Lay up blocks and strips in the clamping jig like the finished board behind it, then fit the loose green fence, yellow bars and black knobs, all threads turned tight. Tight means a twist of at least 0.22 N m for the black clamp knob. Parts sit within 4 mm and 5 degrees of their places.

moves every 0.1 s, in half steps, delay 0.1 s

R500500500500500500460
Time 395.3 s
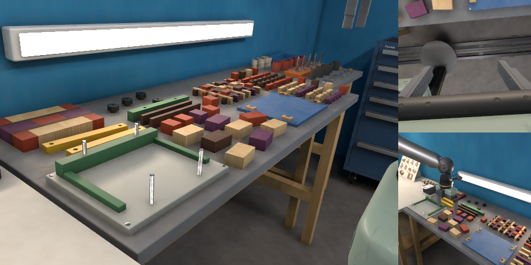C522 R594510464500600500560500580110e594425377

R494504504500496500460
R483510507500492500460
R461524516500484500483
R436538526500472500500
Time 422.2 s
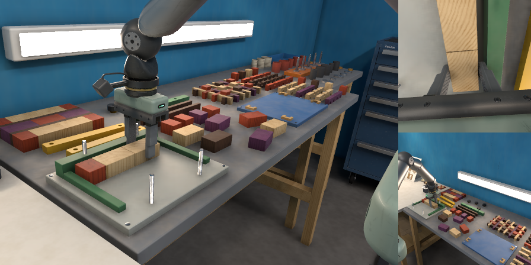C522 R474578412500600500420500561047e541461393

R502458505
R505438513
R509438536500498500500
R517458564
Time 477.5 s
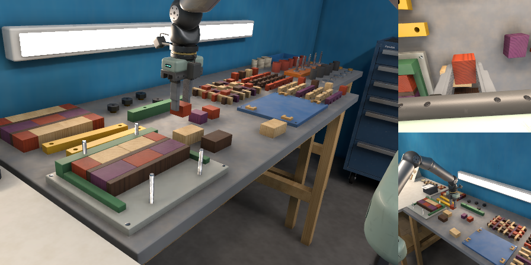C522 R492567456500600501559500581034e547457405

R481498399498502499500
R482500400
R481502402
R480500401
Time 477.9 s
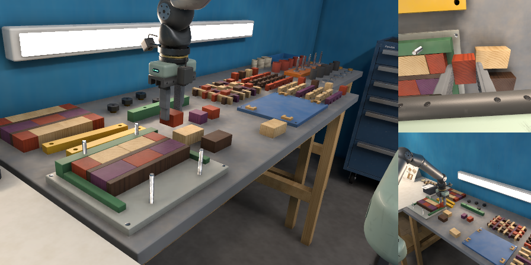C522 R488566434500600500559500580034e548453393

R480500401
R482500400
R481500402
R480500401e499500444
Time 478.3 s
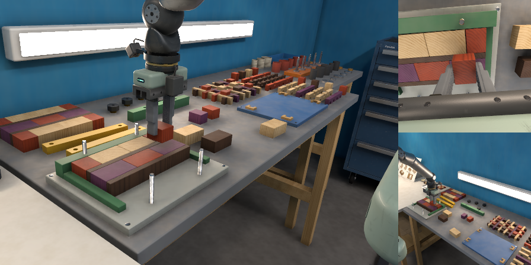C522 R483566412500600500559500580034e548451382

R480500401500502500500
R481500399
R482500404
R482500409
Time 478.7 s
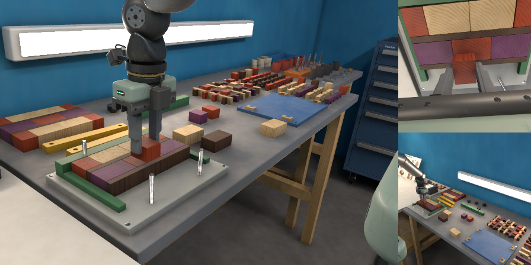C522 R479566389500600500560500580034e547451370

R484502423
R492508449
R494510475
R497504492
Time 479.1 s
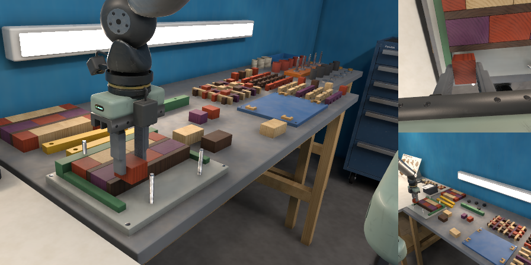C522 R476567373500600500560499580034e547453362

hold
hold
hold
R499510502
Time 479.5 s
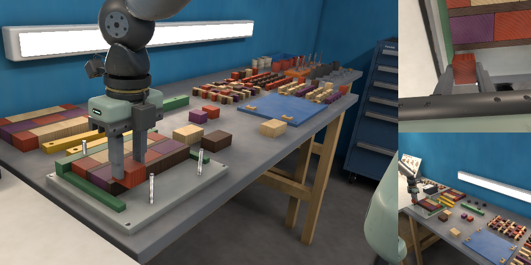C522 R476567372500600500560500580034e547453362

R496520503499502502500
R496530503
R499534502500500500500
R500530500
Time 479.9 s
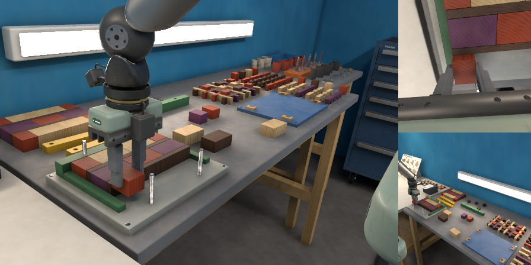C522 R475572372500600500561500580034e545455362

R498522499
R498516499
R498508499
R500504500
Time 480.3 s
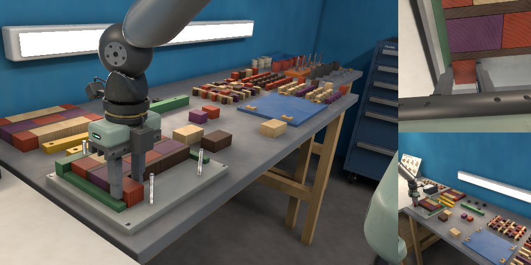C522 R475577372500600500560500580034e542458362

hold
hold
R500502500500500500510
R500502500500500500504
hold
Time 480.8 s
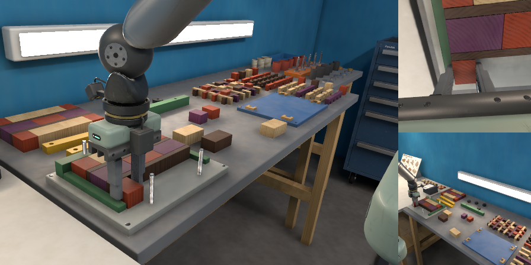C522 R475577372500600500560500580044e542458362

hold
R500490500
R500474500
R504466506
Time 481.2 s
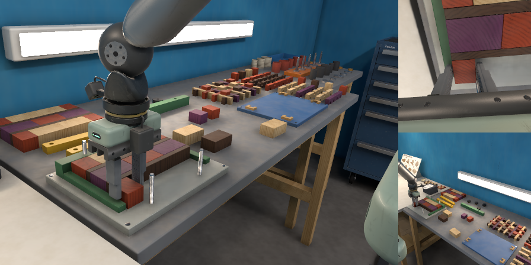C522 R475576372500600500560500580038e542458362

R506470519
R514482545
R522492573500502500500
R529500595500504500540
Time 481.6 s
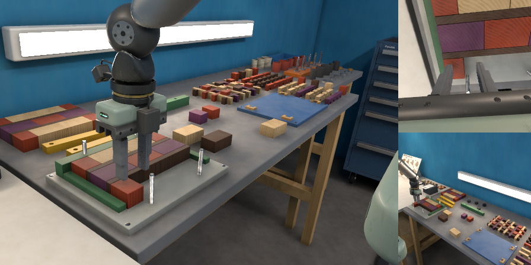C522 R477570379499600500561500580038e545454365

R532500603500502500540
R534500604500502500532
R534500604e504494546
R534500604501502498500
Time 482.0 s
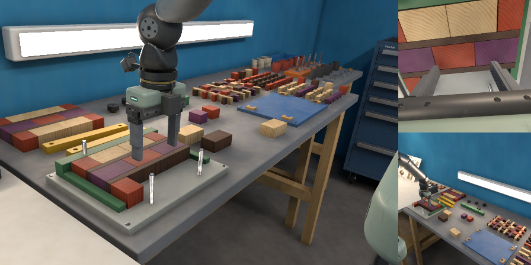C522 R484570402499600500562501578085e547451376

R534500604
R533500605500502500500
R534500604
R533500601500502500500
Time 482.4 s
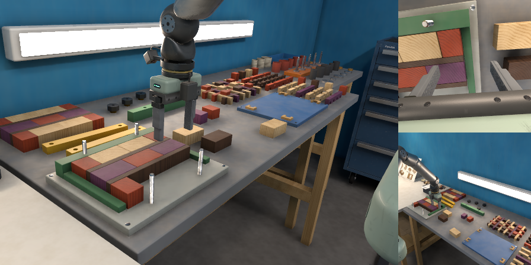C522 R492570425500600500563500577085e548451388

R531500600
R526504584500502500500
R518510554
R509510527
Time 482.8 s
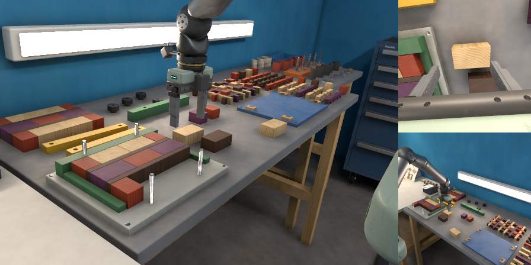C522 R498571444500600499564501577085e550452400

R502504510
hold
R500500500
hold
R500506500
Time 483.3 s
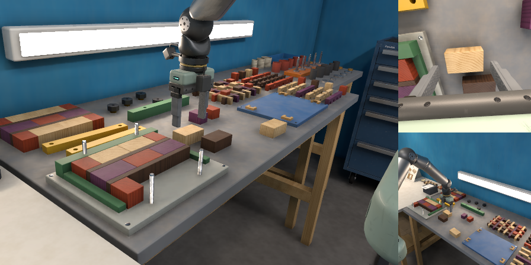C522 R499572447500600500564500577085e550453402

R500516500
R500526500
R500536500501502498500
R498534499
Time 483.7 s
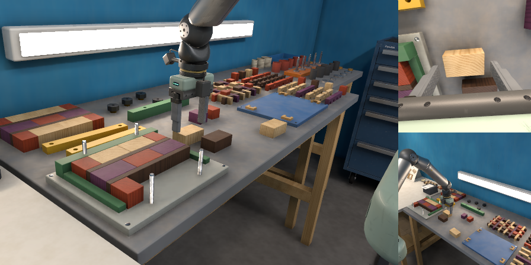C522 R499576447500600500564500576085e548455403

R498524499
R500512500
hold
hold
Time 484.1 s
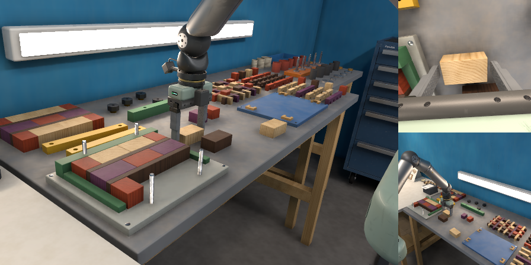C522 R499581447501600500565500576085e546458404

hold
R500500500500500500460
R500500500500500500460
R500500500500500500460
R500500500500500500490
R500492500500500500490
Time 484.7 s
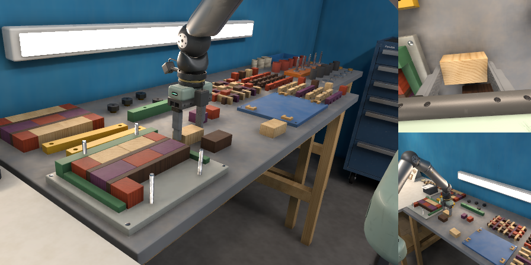C522 R499581447501600500565500576071e546458404

R499480497500500500490
R497460483
R492438462500498500500
R486436437
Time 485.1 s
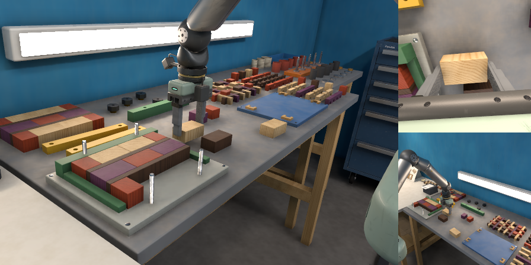C522 R498576446500600500565500576071e548455402

R482456418500498500500e516470441
R480478405500498500500
R478490404500498500500
R480498405500496500500
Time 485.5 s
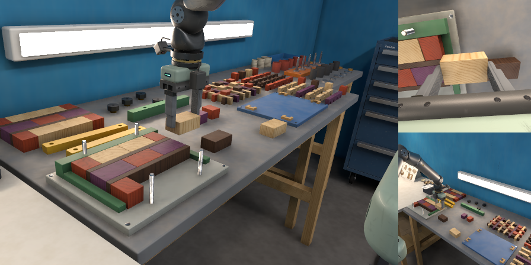C522 R495566429500600500564500577071e551448390

R480502405
R479500403
R479498403500498500500
R481498408497496501500
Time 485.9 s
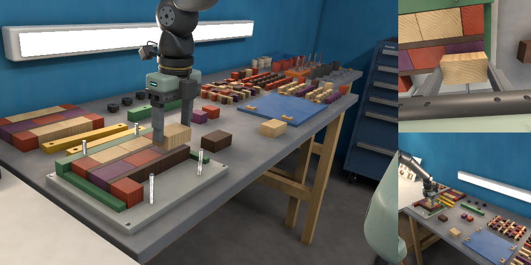C522 R490566407500600500562500578071e552447379

R481500412
R484504428500498500500
R490508453
R494508477
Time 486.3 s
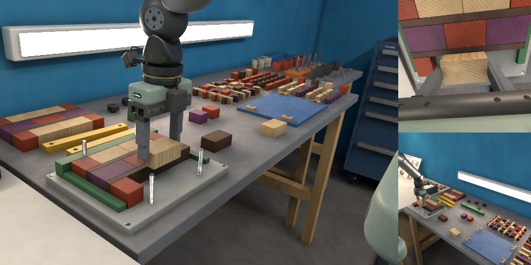C522 R486566388500600500561500579071e551447371

hold
R501502498
hold
hold
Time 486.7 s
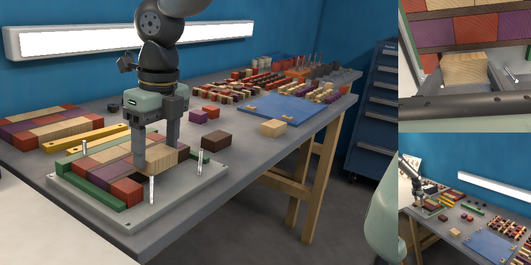C522 R485567385500600500561500580071e551448369

R499510502
R499520502
R497528501
R500530500
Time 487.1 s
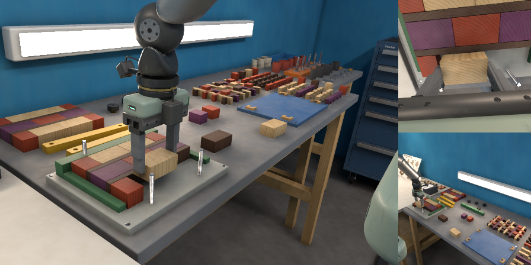C522 R485570385500600500561500580071e550449369

R500530500
R500526500
R500518500
R500510500
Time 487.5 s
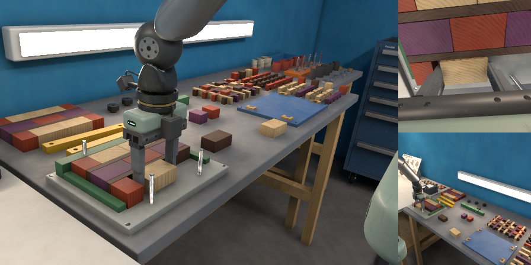C522 R485577385500600500561500580071e546453370

hold
hold
R500502500498500499510
R500502500498500499504
hold
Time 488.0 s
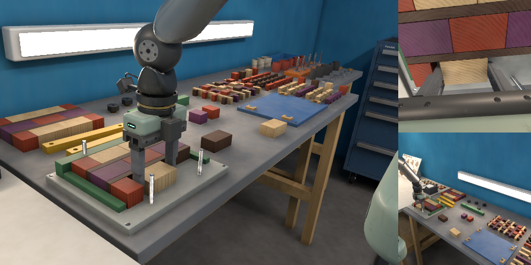C522 R485577385501600500561500580079e545453370

hold
R500492500
R500476500
R505468504
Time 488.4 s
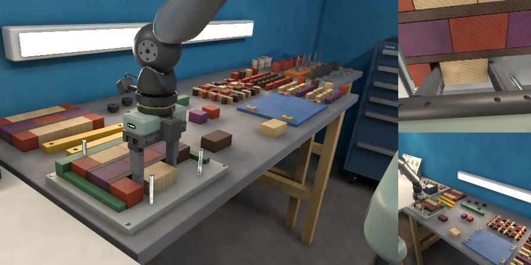C522 R485577385501600499561500580075e546453370

R512470512e520480496
R527480531
R547492554500502500500
R561498575500502500511
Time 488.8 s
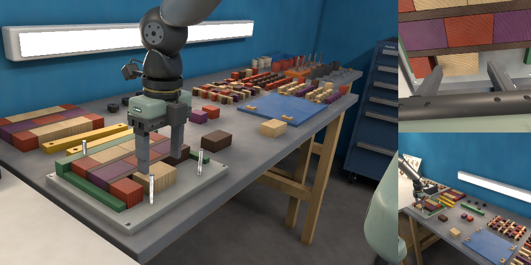C522 R488571389501600499561500580075e550449371

R568500578500502500500
R568500580
R568500580500502500500
R569500581
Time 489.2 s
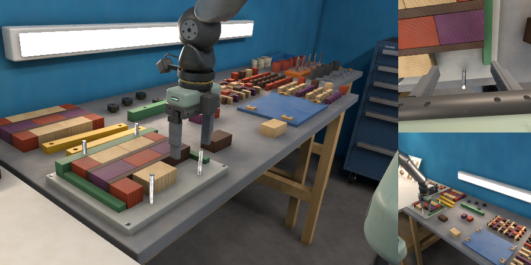C522 R502570406500600499562501579086e556443380

R569500581502504501500
R569500581
R569500581501502498500
R569500581501502498500
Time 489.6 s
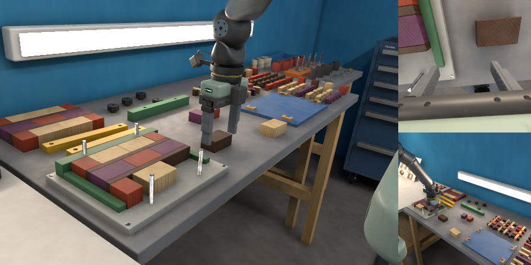C522 R518570424499600500563501577086e562440390

R569500581500502500500
R569500581500502500500
R569500581
R569500581500502500500e518502540
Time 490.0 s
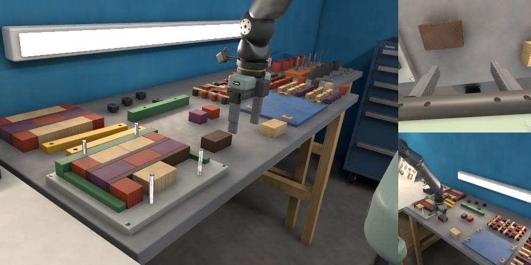C522 R534571442500600500564500576086e568439401

R569500581500504500500e518504540
R566500579
R567500577
R555504565501502498500
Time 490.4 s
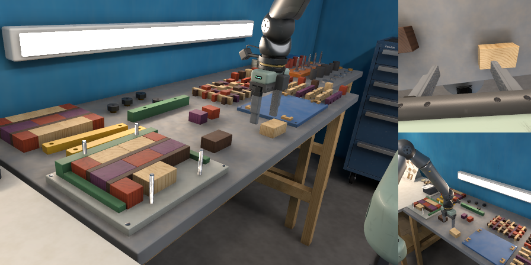C522 R549571460500600499566501575086e573440411

R535510542
R516510521502502501500
R507504508
hold
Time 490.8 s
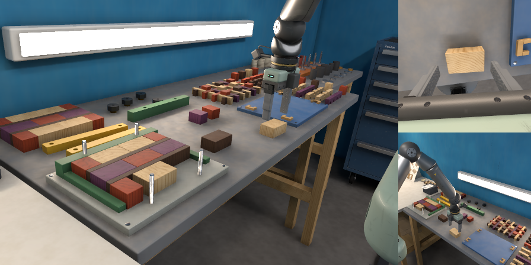C522 R557572470500600500567500575086e575442418

hold
R498506499
R498514499
R498520499
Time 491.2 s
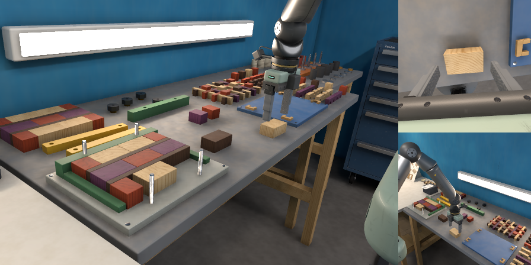C522 R558573470500600500567500574086e575442418

R498524499501500498500
R498526499
R500528500
R502520501
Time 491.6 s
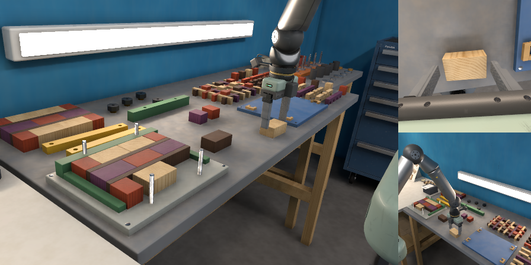C522 R557578470501600500567499574086e573445420

R500512500
hold
R500502500
hold
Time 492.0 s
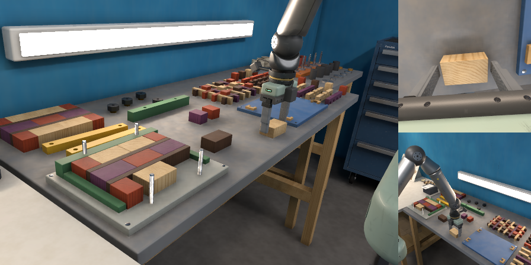C522 R557581470500600500567499574086e572446422

hold
R500500500500500500460
R500500500500500500460
R500500500500500500460
R500500500500500500490
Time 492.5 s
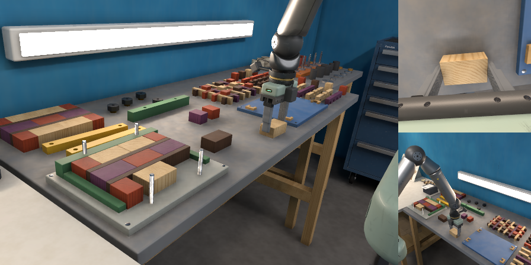C522 R558581470500600500567499574071e572446422

R498498499500500500490
R498484499500500500490
R495468493
R481446475500498500500
R463432457
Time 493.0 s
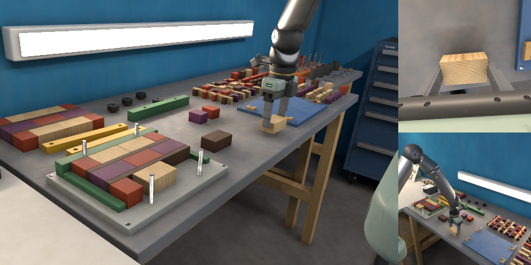C522 R556576469500600500567500574071e573444420

R446446438498498499500
R436472426498498499500
R432490424500498500500
R433496423500496500500
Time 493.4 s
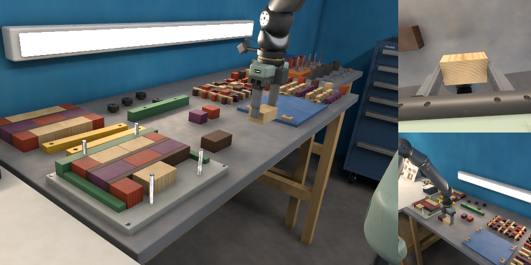C522 R544566454501600500566499576071e573438406

R433500423
R432500422499498502500
R431500422499498502500
R432500424500496500500
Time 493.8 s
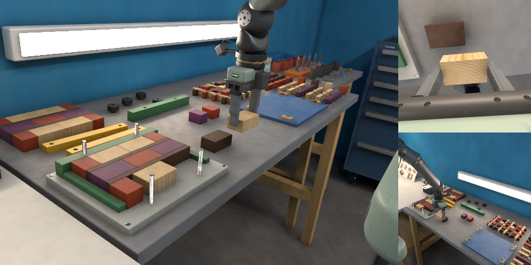C522 R529566437500600500564500577071e569437397

R432500424
R433498423499498502500e475508456
R433500423499496502500
R432500424
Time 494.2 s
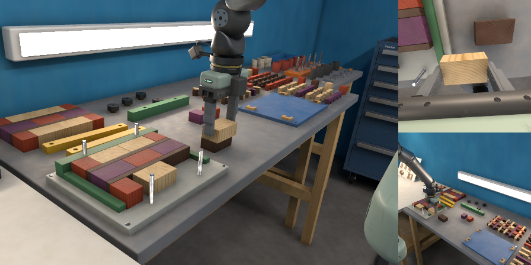C522 R516566422500600500562500578071e564439388

R434500425500498500500
R441500431
R458506450500498500500
R476510472
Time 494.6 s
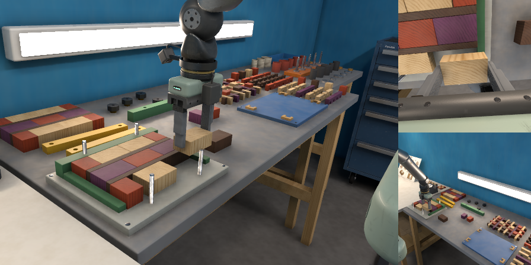C522 R500566404500600500561499579071e558442379

R488506488
R497502496499500502500
hold
hold
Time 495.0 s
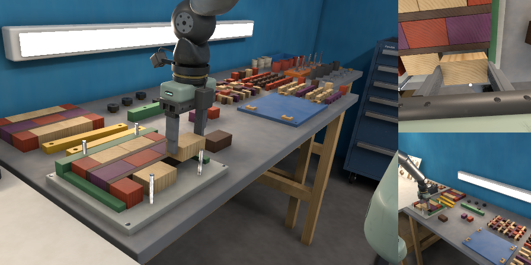C522 R498568402500600500560500580071e556443378

R499508502
R498518504499500497500
R498526504
R499530502
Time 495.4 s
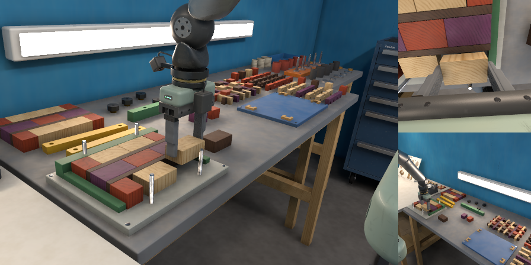C522 R498570402501600500560500580071e554444378

R498528499
R497522496
R495514493
R492508489
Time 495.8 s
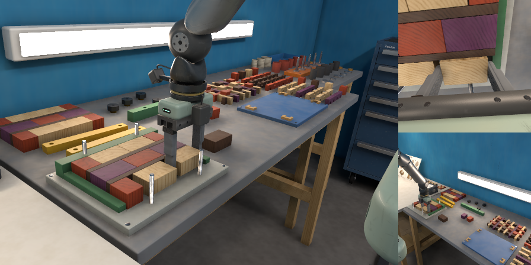C522 R497576402501600500560500580071e551448379

R492504489
R494502490
R496502494
R499504497
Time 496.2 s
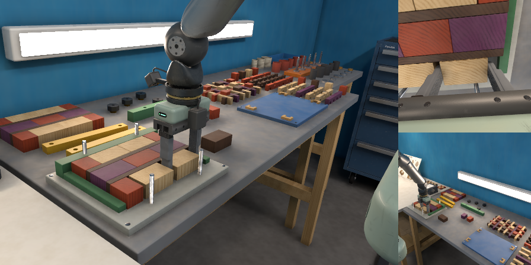C522 R496577400501600500560500580071e549449378

hold
hold
R499502502500500500510
R499502502500500500504
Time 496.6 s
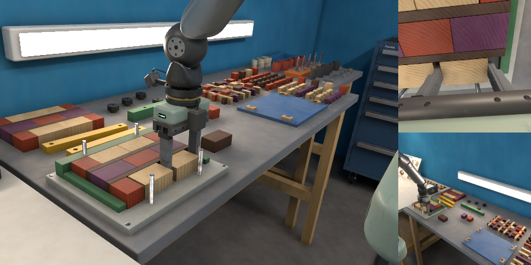C522 R496577399501600500560500580071e549449378

R500498500
R501484498
R502470501
R501468507500496500500
